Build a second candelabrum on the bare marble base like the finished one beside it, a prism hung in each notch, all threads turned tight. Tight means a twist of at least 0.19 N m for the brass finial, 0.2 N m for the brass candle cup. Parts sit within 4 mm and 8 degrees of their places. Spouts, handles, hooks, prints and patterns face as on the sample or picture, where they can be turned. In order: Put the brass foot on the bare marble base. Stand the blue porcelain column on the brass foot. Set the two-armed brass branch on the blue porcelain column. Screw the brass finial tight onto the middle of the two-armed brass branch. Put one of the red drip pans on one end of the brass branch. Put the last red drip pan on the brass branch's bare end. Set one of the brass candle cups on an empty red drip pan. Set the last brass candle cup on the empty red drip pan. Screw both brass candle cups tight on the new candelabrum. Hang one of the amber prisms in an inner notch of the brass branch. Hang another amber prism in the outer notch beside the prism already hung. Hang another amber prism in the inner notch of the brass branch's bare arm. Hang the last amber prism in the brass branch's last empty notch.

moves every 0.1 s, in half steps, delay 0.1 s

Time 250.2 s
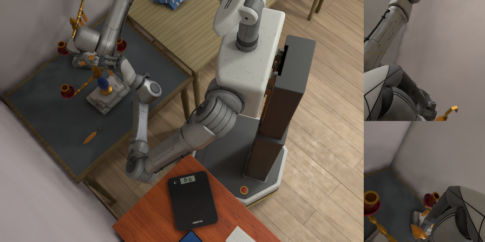C568 R379832451511599500418509557005t516536634i517565636m507548569r489546561e452756502 L395836452404500527492595471016t515472634i517426636m507453580r489456571e438853345

L461498513493500500500
L453498513492502501500
L460498511493502500500t500499500i500501500
L477498508t501496500i500504500
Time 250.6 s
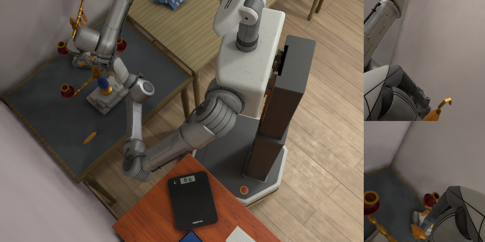C568 R379832451511599500418509557005t516536634i517565636m507548569r489546561e452756502 L387836455404500528491594467015t515471634i516428635m507453580r489456571e435850345

L492498504
L500498503499500502500t501496500i500504500
Lt500497500i500504500
Lt500497500i500504500
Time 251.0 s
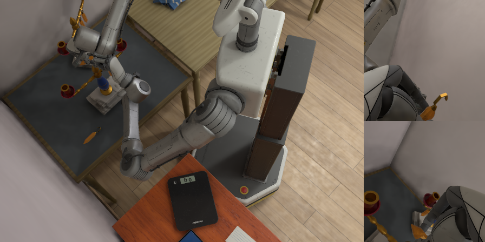C568 R379832451511599500418509557005t516536634i517565636m507548569r489546561e452756502 L385836455404501528491594466008t516467634i517432635m507453580r489456571e434849346

Lt500497500i500504500
Lt500501500i500501500
Lt500495498i501505498m500500499r500500499
R504498501 Lt501489497i502510497m500500497r500500497
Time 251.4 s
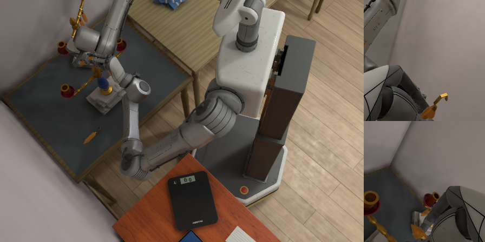C568 R379832451511599500418509557005t516536634i517565636m507548569r489546561e452756502 L385837455404501528491594466006t516466634i517434636m507453580r489456571e434849346

Lt501486496i502513496m500500496
Lt501487496r500500497
Lt501486496i502513496m500500497r500500497
Lt501486496m500500497r500500497
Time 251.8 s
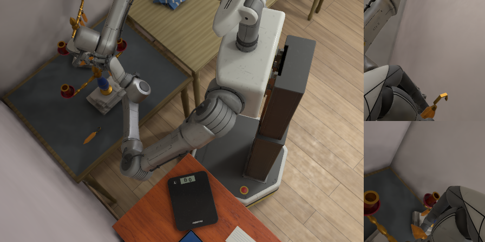C568 R379832451511599500418509557005t516536634i517565636m507548569r489546561e452756502 L385837455404501528491594466004t516464634i517436635m507453576r489456567e434849346

Rt501505499i501495499m500500501r500500501 Lt501487496m500500497r500500497
Rt500502500i500498500m500500501 Lt501487496m500500497r500499497
R503496502t500499500i500500499m500500499r500500499 Lt501487496m500500497r500499497
Ri500500499m500500499r500500499 Lt501487496m500500497r500499497
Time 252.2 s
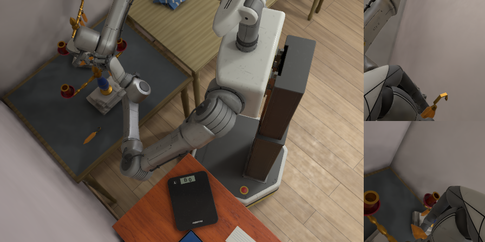C568 R379832451511599500418509557006t516536634i517566636m507548570r489546562e452756502 L385837455404501528491594466004t516464634i517436635m507452572r489456563e434849346

R504498501t500499500i500501500 Lt501487496m500500497r500499498
Rt500499500 Lt501487496m500499497
Rt499497500i499503500 Lt501487496r500498499
R502498501t499494500i499506500m500500502r500499503 Lt501487496
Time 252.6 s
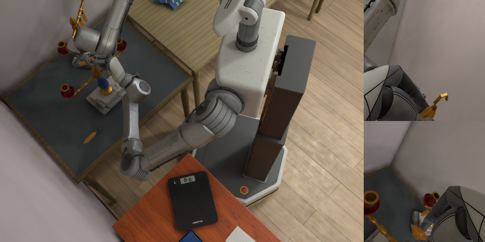C568 R379832451511599500418509557008t516534634i517568636m507548569r489546561e452756503 L385837455404501528491594466004t516464634i517436635m507452568r489454561e434849346

R502494501r500499506
R500468503i500503500m499499508r500498507
R499440509496500502500r500499505 L503498500501500498500e493496503
R507436525487500511500m499501504r500499504 L501500496510500493500e501504506
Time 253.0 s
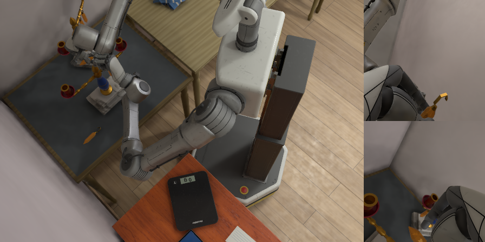C568 R378826451511599499418510557016t515528634i516574636m507547576r489544569e454753503 L384837455404501528492594466005t516464634i517436635m507451568r489453560e433849346

R515450541478500516500m500500502 L500502493519498484500
R520462551473498520500m500500502 L499504492524496480500
R520474554470498520500e548508601 L497504490526496477500
R520484551470498520500m500500502e550518598 L495506486529496477500
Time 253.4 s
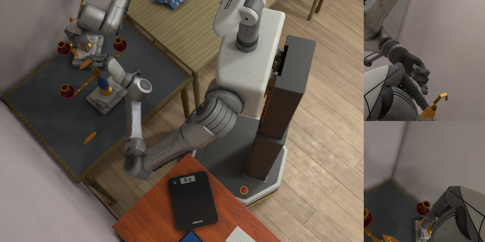C568 R381817460497598481416508554016t515528634i516574636m507547578r489544571e463751523 L383838453404510527506598482005t516464634i517436635m507451568r489453560e437853348

R519492549472500522500m500500502e551530594 L495506484529496477500
R519504549472500522500e553542590 L495508484529496477500
R521516550470498520500e554556586 L496506485529498477500
R521532550470498520500e557574586 L496506485529496477500
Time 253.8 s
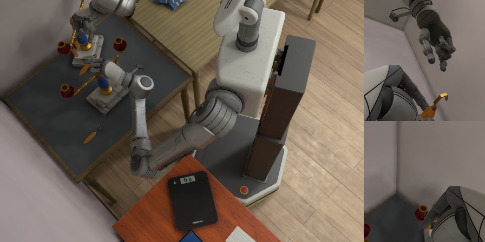C568 R384818470482590461415506552016t515528634i516574636m507547580r489544571e475758543 L382841450407521529524597505005t516464634i517436635m507451568r489453560e442859349

R519544549469498522500e557588578 L493506485528496476500
R519560549471498523500 L493508485528496476500
R518570547472498522500 L496508485529496477500e518518513
R518576547470500520500 L496512485528496478500
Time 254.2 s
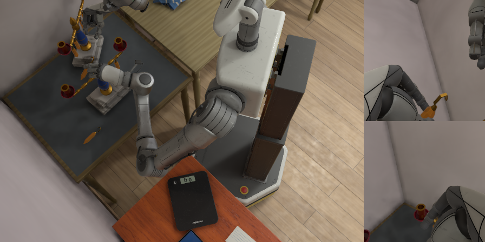C568 R387827478471578445414503550016t515528634i516574636m507547580r489544571e484773555 L381843447410531532539589523005t516464634i517436635m507451568r489453560e446862351

R517574545472500522500 L495514484528496478500
R515564538477498518500 L495516484529496477500
R512550528482498514500 L496518485528496476500
R505528514490500507500 L495522486528496476500e521516512
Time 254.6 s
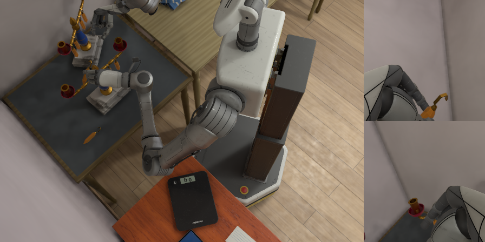C568 R389841487462562432413500549016t515528634i516574636m507547580r489544571e498798564 L379847445416538537552574542005t516464634i517436635m507451568r489453560e451867353

R502510501 L495526486529496477500e520514510
L495528486529496477500e522516511
L497534488528496476500e525518510
L497538490528496476500
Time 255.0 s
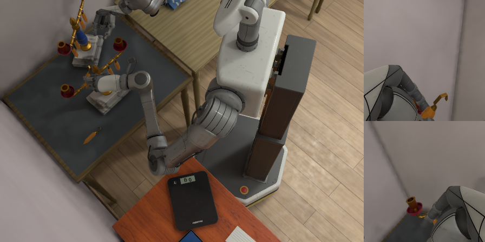C568 R390843488461559430413500549016t515528634i516574636m507547580r489544571e501805565 L378854442423545545564550559005t516464634i517436635m507451568r489453560e457871355

L500544493529496477500
L500552493529496477500
L501556496528498476500e528514506
L501558496526498477500e524512505
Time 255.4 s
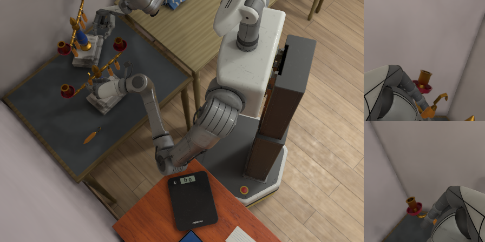C568 R390843488461559430413500549016t515528634i516574636m507547580r489544571e501805565 L378864442429547553569527567005t516464634i517436635m507451568r489453560e463875357

L501556496526496477500e525512506
L499546494524496480500
L501534496518498486500
L502518497
